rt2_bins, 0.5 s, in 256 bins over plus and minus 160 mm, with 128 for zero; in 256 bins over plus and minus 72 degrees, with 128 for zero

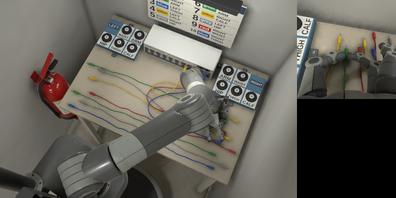R 608 -294 18, -6 -72 -70, -98 -8 17, 4, tips 0 -15 158, 30 101 172, 0 12 161, -30 112 167. Base. Camera 61 -271 1470, 29 21 -93, 52 -85 -3

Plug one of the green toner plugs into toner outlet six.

0 139 148 190 132 136 162 255 128 128 128 128 124 130 128 128 128 128 119 133 128 128 128
